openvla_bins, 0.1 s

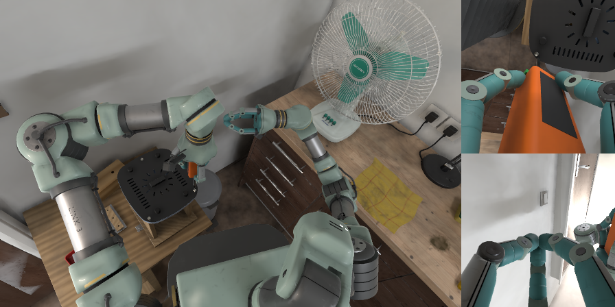R -7 -106 850, -99 3 -14, 14 46 -88, 0, tips 0 -7 147, 6 5 148, -7 4 147. L -94 39 732, -15 53 83, -97 -25 -2, 39, tips 0 29 146, 23 -10 146, -23 -17 146. Base. Camera 1066, 13 -54 -83

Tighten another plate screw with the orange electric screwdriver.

128 128 128 128 128 128 0 128 128 128 128 128 128 128 128 128 128 128 128 128 128 128 44 128 128 128 128 128 128 128 128 128 128 128 128
